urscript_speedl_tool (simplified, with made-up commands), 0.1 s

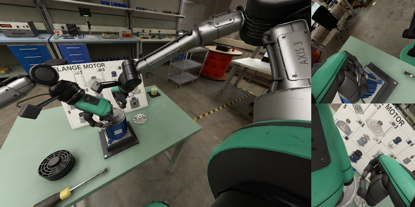R -140 330 372, 1 100 -1, -65 1 76, 0, tips 17 35 106, 19 55 108, 6 44 63, -10 41 56, -22 41 51. L -168 331 249, -1 100 1, -99 -1 -13, 0, tips 17 -35 106, 19 -56 107, 7 -45 63, -10 -42 57, -21 -40 52. Base. Head -33 32. Camera 492, 5 63 78, 100 -8 0

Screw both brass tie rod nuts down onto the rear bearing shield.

right: speedl(in_tool([0.000, 0.000, 0.000, 0.00, 0.00, 0.00]), a=5)
right: rq_move(255)
right: set_thumb([0.000, -0.040, 0.011])
right: set_index([0.000, 0.040, 0.011])
right: set_middle([0.000, 0.000, 0.000])
right: set_ring([0.003, -0.001, 0.011])
right: set_little([0.000, 0.000, 0.000])
left: speedl(in_tool([0.002, 0.008, 0.000, 0.00, 0.00, 0.00]), a=5)
left: rq_move(255)
left: set_thumb([-0.020, 0.031, 0.010])
left: set_index([-0.010, -0.029, 0.010])
left: set_middle([0.000, -0.001, 0.010])
left: set_ring([0.003, 0.011, 0.001])
left: set_little([0.000, 0.000, 0.000])
set_base([0.000, 0.000, 0.00])
set_head([0.00, 0.00])
